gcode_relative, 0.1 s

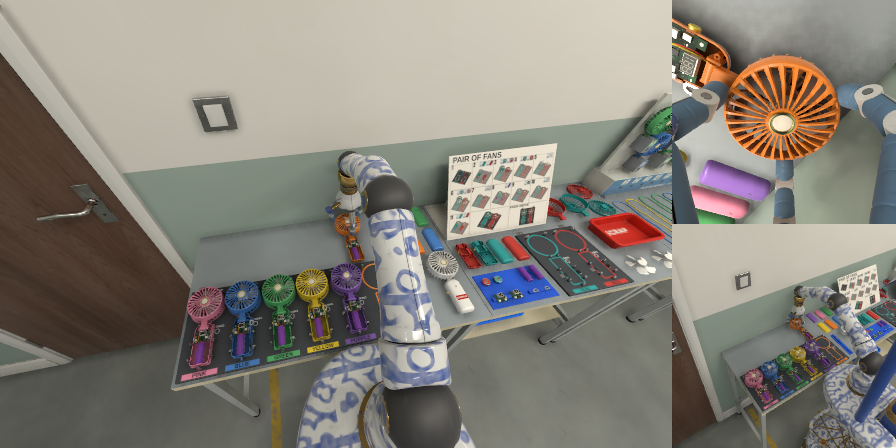R 685 -49 41, 0 -2 -100, 100 1 0, 91, tips 0 -57 147, 47 28 147, -42 25 147. Base. Camera 41 134 730, 67 -14 -73, -20 -98 0

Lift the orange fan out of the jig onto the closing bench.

G91 G1 X0.0 Y0.0 Z0.0 A0.0 B0.0 C0.0 S93.3
M100 (thumb) 0.0 -2.0 0.0
M100 (middle) -1.6 0.5 0.0
